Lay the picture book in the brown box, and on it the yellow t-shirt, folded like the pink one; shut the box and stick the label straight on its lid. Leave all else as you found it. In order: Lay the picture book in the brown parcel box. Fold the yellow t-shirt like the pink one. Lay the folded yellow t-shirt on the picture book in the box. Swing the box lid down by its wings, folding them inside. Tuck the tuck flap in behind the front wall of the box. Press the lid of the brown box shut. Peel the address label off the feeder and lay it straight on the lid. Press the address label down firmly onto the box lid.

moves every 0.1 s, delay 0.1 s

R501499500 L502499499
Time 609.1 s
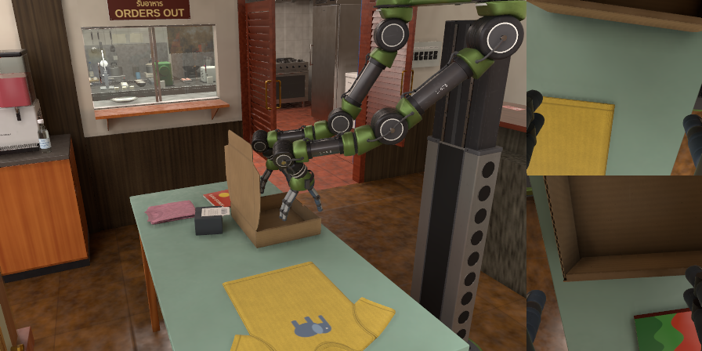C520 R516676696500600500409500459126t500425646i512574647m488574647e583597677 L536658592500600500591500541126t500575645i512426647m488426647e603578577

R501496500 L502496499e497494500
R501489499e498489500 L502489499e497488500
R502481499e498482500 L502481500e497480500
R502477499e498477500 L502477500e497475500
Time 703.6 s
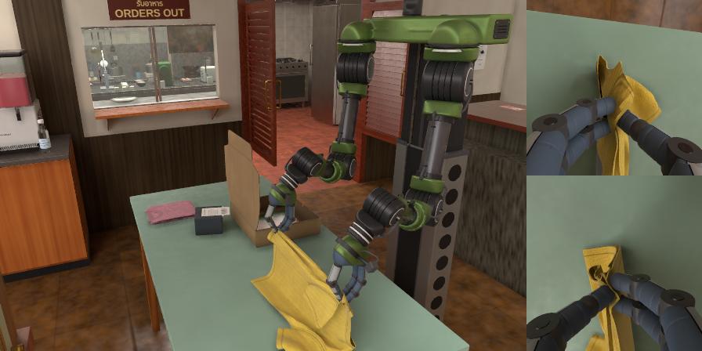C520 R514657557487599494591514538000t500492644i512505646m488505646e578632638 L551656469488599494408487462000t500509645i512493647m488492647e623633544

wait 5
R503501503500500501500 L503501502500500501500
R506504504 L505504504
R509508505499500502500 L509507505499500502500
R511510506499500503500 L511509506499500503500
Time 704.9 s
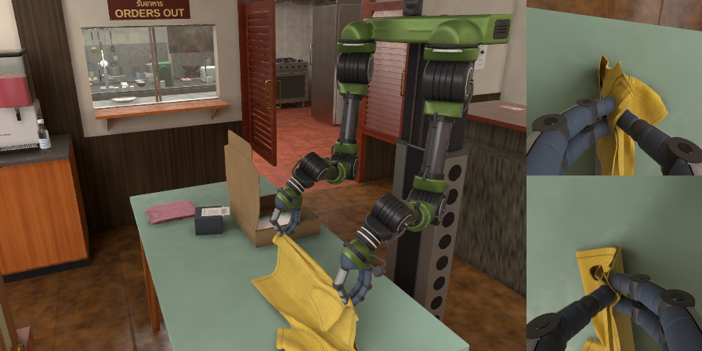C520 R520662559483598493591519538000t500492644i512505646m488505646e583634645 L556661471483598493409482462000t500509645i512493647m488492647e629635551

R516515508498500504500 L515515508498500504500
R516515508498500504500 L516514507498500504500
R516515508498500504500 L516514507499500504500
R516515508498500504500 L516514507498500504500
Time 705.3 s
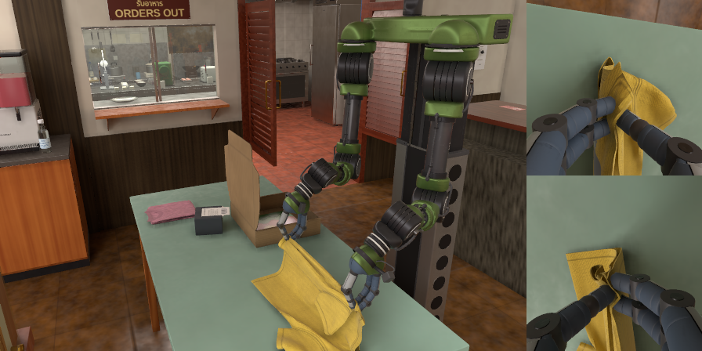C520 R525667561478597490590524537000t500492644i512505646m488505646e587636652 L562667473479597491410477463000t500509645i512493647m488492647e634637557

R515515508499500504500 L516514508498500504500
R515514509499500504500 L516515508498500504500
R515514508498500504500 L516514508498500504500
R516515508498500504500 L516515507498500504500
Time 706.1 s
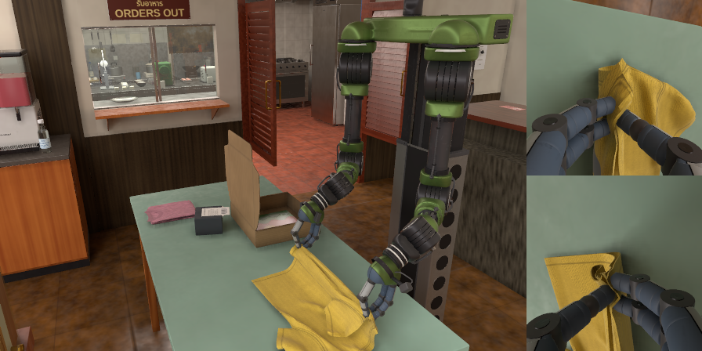C520 R535677566469594487587534536000t500492644i512505646m488505646e592637663 L572677478469594487413466464000t500509645i512493647m488492647e641637571

R516514509497500505500 L516514508497499505500
R517514509497500506500 L517514508497500505500
R516514508497500505500 L517514508498500505500
R516514508498500505500 L517514508498500505500
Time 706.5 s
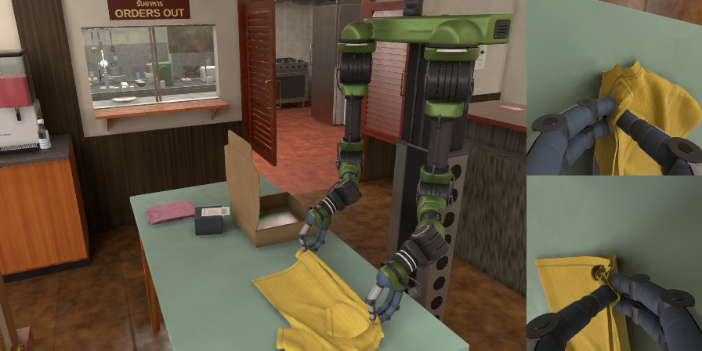C520 R541682569463591484585540535000t500492644i512505646m488505646e593637669 L577682481463592484415460465000t500509645i512493647m488492647e643636577

R517514508498500505500 L517513507498500505500
R517514508498500505500 L517513507497500505500
R517514508498500505500 L517513508497500505500
R517513508497500505500 L517514508497500505500
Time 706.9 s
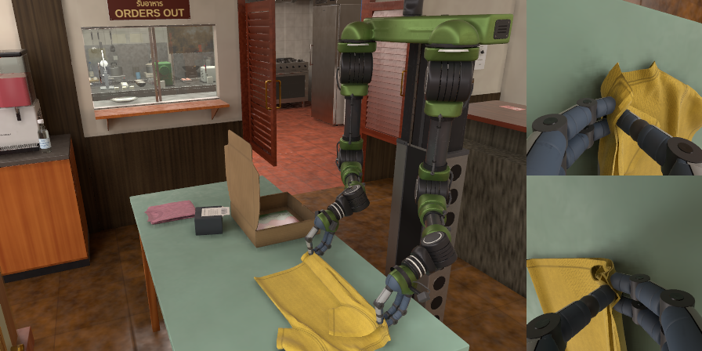C520 R546687571458589481582546534000t500492644i512505646m488505646e593637673 L583687483458589481418454466000t500509645i512493647m488492647e643635583

R517513509497500505500 L517513508497500506500m500523488
R517513509497500506500 L517513508497500506500
R516512508498500506500 L516512508498500506500
R515512507498500506500 L515511507498500506500
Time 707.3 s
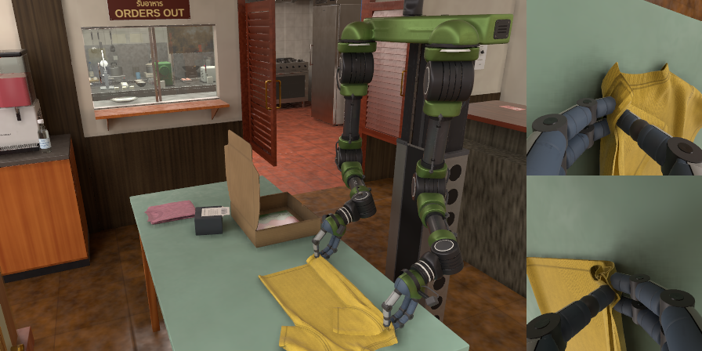C520 R551692574452585478579553532000t500492644i512505646m488505646e592636676 L588692485452585478421447468000t500509645i512493647m488492647e642634587

R512509506498500505500 L513509506498500505500
R510506505498500505500 L510506504497500505500
L506503503498500503500
R503501502
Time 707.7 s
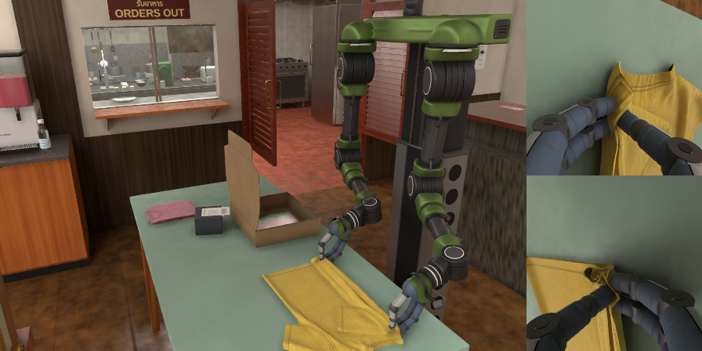C520 R556695575446581476575559531000t500492644i512505646m488505645e591636677 L592695487446581476425441469000t500509645i512494647m488492647e640634588

R501500501
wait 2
R501499501t500522487i500483490m500484491 L501499500t500476486i500519490m500520490
R502498501500500499500t500507495i500497496m500498497 L502498501500500499500t500491494i500505496m500505496
R503498502t500489500i500514500m500514500 L503497501t500510499i500488499m500489499
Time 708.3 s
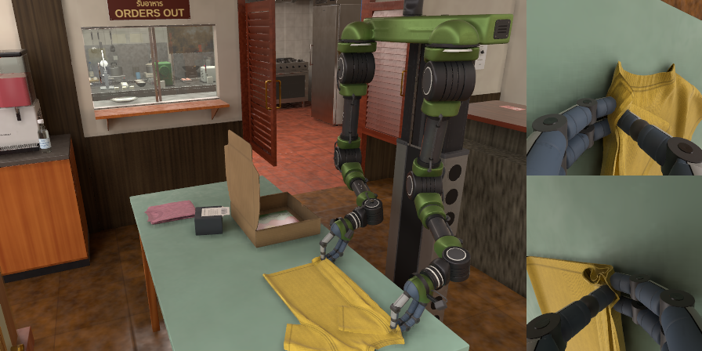C520 R556695576446581476575559531000t500492644i512505646m488505645e591636677 L592695487446581476425441469000t500509646i512493647m488492647e640634588

R503497502t500482502i500519501m500519502 L503497501501500499500t500516500i500482500m500483500
R503497502500500499500t500481503i500520502m500520502 L503497501t500518501i500481501m500482501
R503496501t500489501i500511501m500511501 L503497501501500499500t500510501i500489501m500490501
R503497501t500497500i500504500m500503500 L503497502i500497500m500497500
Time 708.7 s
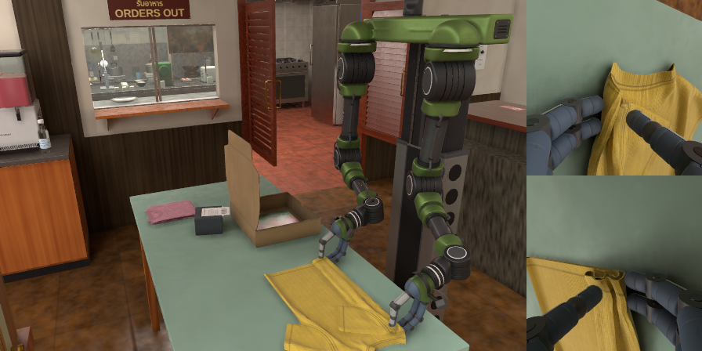C520 R557694576447582476576558531034t500474646i512525647m488525647e591636677 L594694488447582477424442469034t500526645i512475647m488475647e639634589

R503497501501500499500 L503497502500500499500
R502497502i500499500 L503497502500500499500t500499500
R502497502
R503497502500500499500 L502497501500500499500
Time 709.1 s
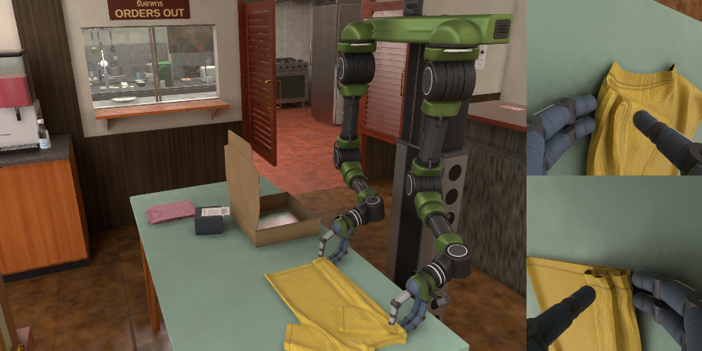C520 R558693576448582477576557531034t500474646i512525647m488525647e591636678 L594693488448582477424443469033t500526645i512475647m488475646e639633589

R503497501 L502497501
L502498501
hold
hold
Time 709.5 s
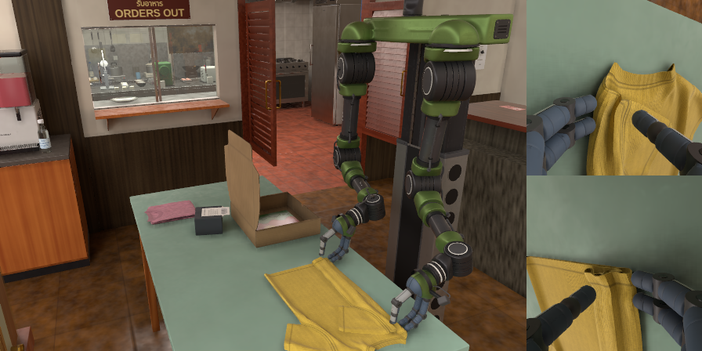C520 R558692577449583477577556531033t500474646i512524647m488525647e591636678 L595693488449583477423444469033t500525645i512475647m488475646e639633590

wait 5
R501497501501500498500 L501497501501500498500
R501493501502500496500 L501493501502500496500
R501486501503500493500 L501486501503500493500
R500480500504500491500 L500480501504500491500
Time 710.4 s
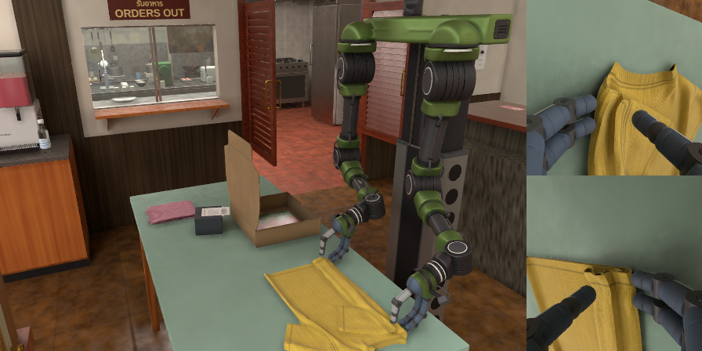C520 R558691577451584478578554532033t500474646i512524647m488525647e591636679 L595691488451585478422447468033t500525645i512475647m488475646e640633590

R500472500505500490500 L500472500505500489500
R499467500505500488500 L498467500505500488500
R495468498505500488500 L494467498506500488500
R490471497505500488500 L488471497506500488500
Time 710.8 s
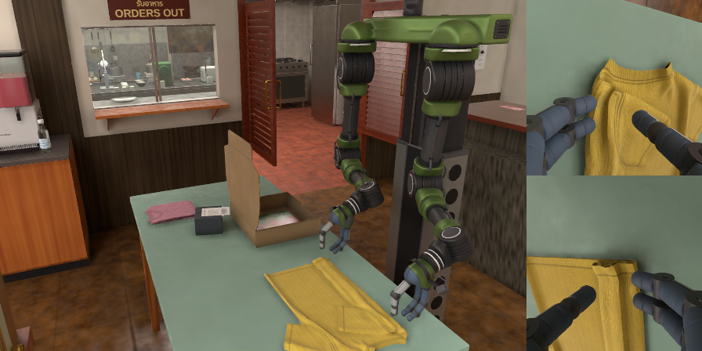C520 R558681577464592484585539535033t500474646i512524647m488525647e592636678 L595681488464592484415461465033t500525645i512475647m488475646e642634589

R483475494505500488500 L480474493505500488500
R477475492505500488500 L473475491505500488500
R473477491505500489500 L468476489505500489500
R471477491505500491500 L465477489504500491500
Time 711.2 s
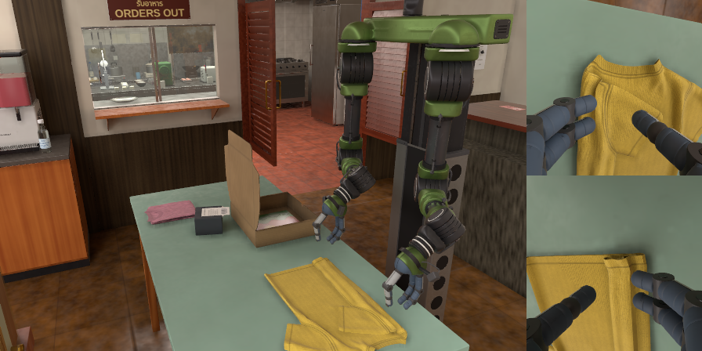C520 R552672574478597490590524537033t500474646i512524647m488525647e593637670 L587673486478597490410476463033t500525645i512475647m488475646e643636578

R471478491504500492500 L465478489504500492500
R471478491503500492500 L465479489503500493500
R471479491503501493500 L465479489503500493500
R471480491503500493500 L465479489503500493500
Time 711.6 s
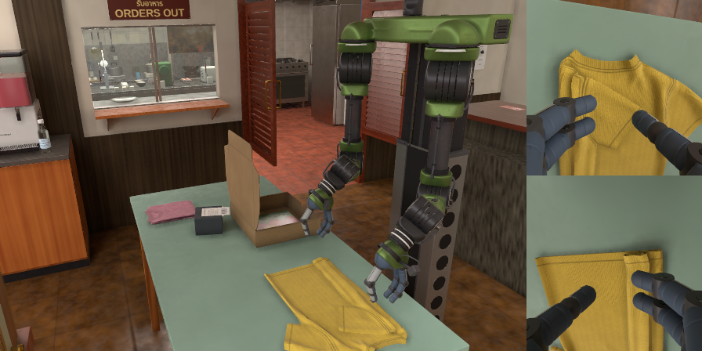C520 R543666571486599494591515538033t500474646i512524647m488525647e591637659 L576666482486599494409485462033t500525645i512475647m488475646e638637564

R471480491503500494500 L465480489503500493500
R471480492503500494500 L465480489503500494500
R473481492503500494500 L467481490503500494500
R475482493502500495500 L470482491503500495500
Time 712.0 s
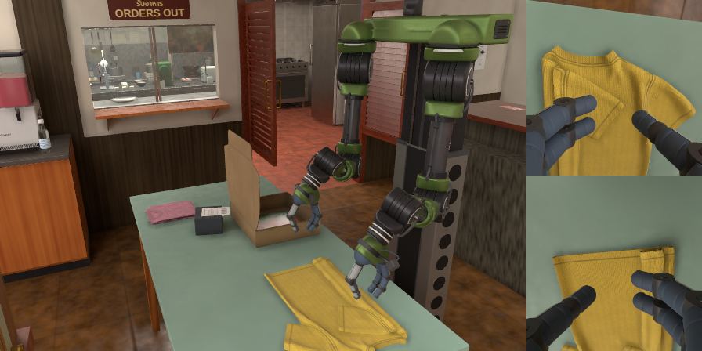C520 R532659567495600498592505538033t500474646i512524647m488525647e585635648 L563659477496600498408495462033t500525645i512475647m488475646e629635551

R480485495502500496500 L476485493502500496500
R484488496501500497500 L481488495501500497500
R491493499 L489492497
L495495499500500499500
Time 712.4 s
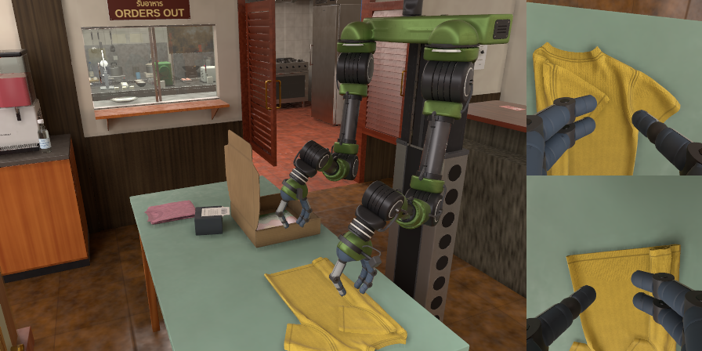C520 R526655565500600500592500538033t500474646i512524647m488525647e580633642 L556655475500600500408500462033t500525645i512475647m488475646e622633544

hold
hold
hold
R500499501
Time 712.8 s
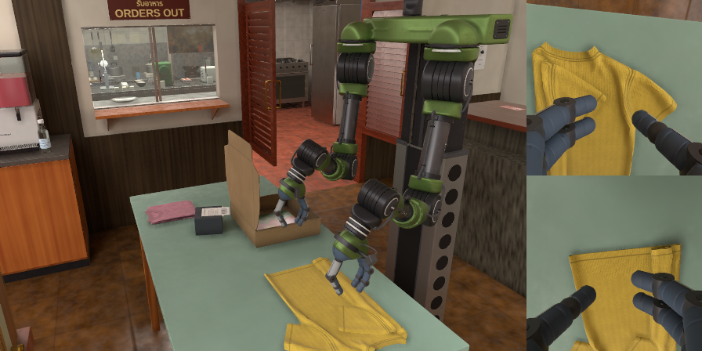C520 R526655565500600500592500538033t500474646i512524647m488525647e580633642 L555655474500600500408500462033t500525645i512475647m488475646e621633543

R498502499 L498502502
R495506497 L493506503
R491512494 L486512504
R487518492 L479517504
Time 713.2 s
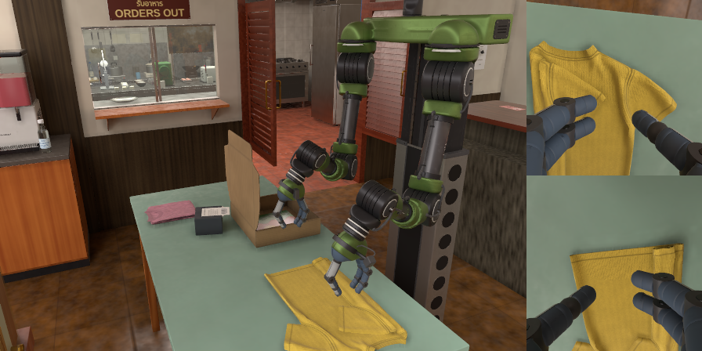C520 R524656564500600500592500538033t500474646i512524647m488525647e579633641 L553657475500600500408500462033t500525645i512475647m488475646e621633543

R483522489 L474522505
R480526487 L470525505
R479528485 L467528506
R479530485 L467529506
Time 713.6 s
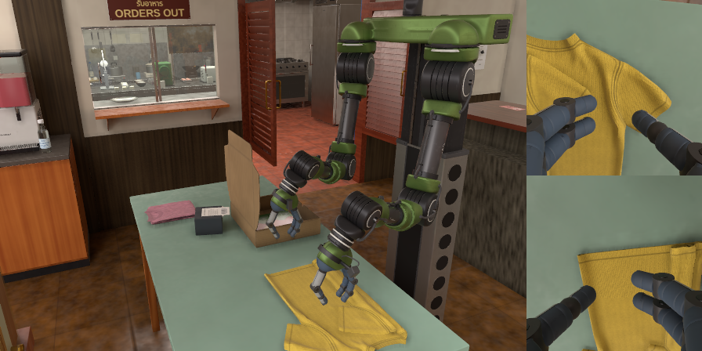C520 R518665560500600501592500538033t500474646i512524647m488525647e577632638 L543665476501600501408501462033t500525645i512475647m488475646e617632543

R479531486500499500500 L468530506
R480532486 L469531506500499501500
R481534487 L471533505
R483537489 L475536505
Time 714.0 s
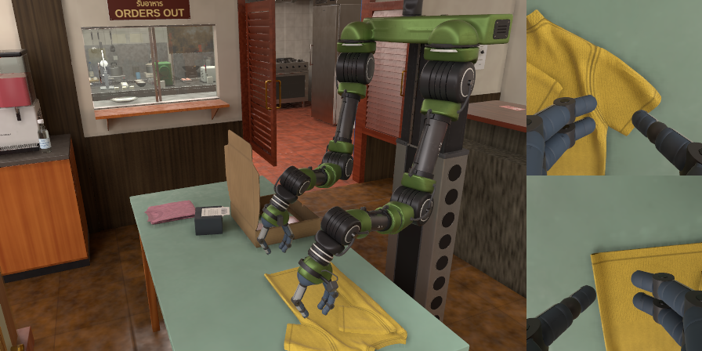C520 R510678554500600501592499539033t500474646i512524647m488525647e573629633 L531678478501600501408501461033t500525645i512475647m488475646e613630541

R485538491 L480536504
R489537494499500500500 L485536504
R492532495 L490531502
R495527497 L493525502
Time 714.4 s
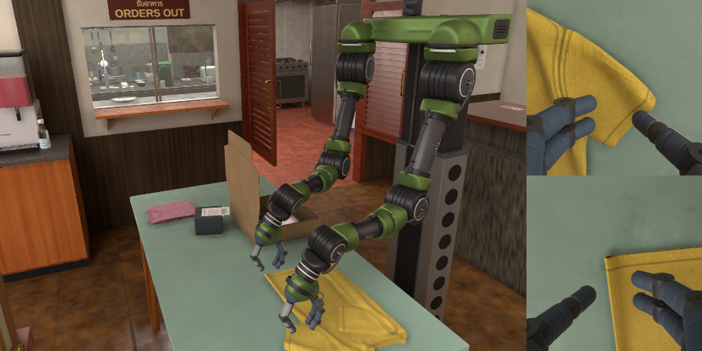C520 R506689551501600501592499539033t500474646i512524647m488525647e569627630 L526689478501600501408501461033t500525645i512475647m488475646e609629540

R498518499 L497517502
R499509500 L499509502
hold
hold
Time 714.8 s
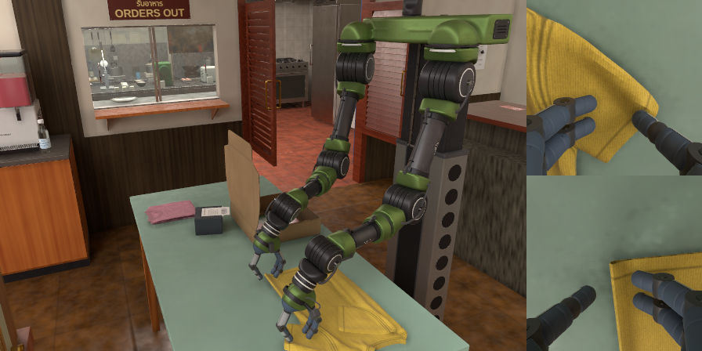C520 R505694550500600500592499539033t500474646i512524647m488525647e568626629 L525694478500600501408500461033t500525645i512475647m488475646e608628540

L500499501499500500500
hold
hold
hold
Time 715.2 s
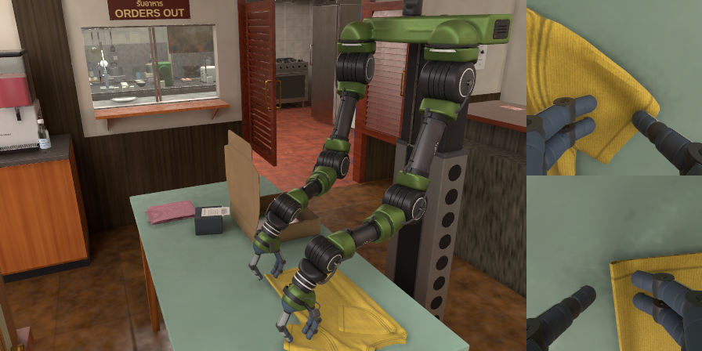C520 R505694550500600500592500539033t500474646i512524647m488525647e568627629 L525694478500600500408500461033t500525645i512475647m488475646e608628540

R501501501 L501499501
R501502501 L501500501
R501503501 L501502501
R500502501 L501503501
R500503501 L500502501
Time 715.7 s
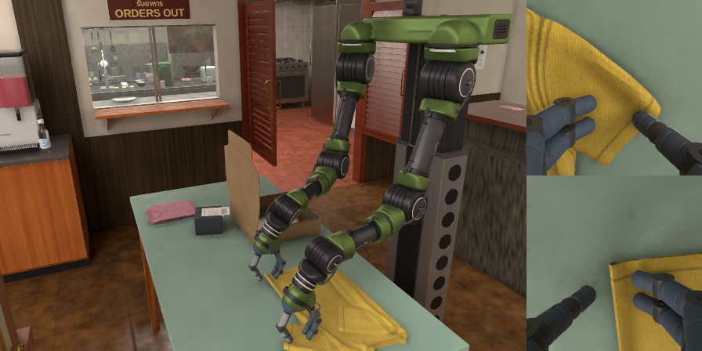C520 R505695550500600500592499539033t500474646i512524647m488525647e568626629 L525695478500600500408500461033t500525645i512475647m488475646e608628540

L500502501
R501503502 L500502501
L501502501
L501502501
